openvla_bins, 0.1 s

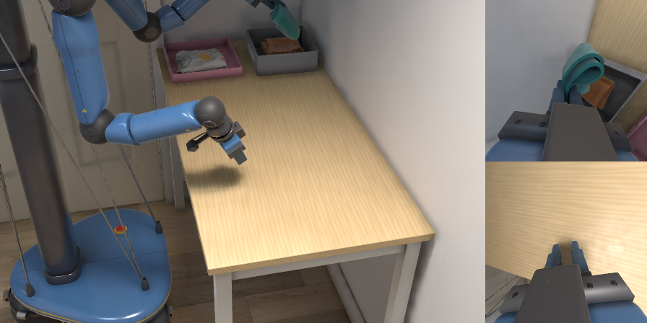R -12 -18 1721, 30 46 84, 49 68 -55, 23. L 122 -524 2130, 75 42 51, -63 69 35, 12. Base. Camera 1093, 0 -80 -60

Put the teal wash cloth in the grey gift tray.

128 128 128 128 128 128 64 128 128 128 128 128 128 26 136 144 128
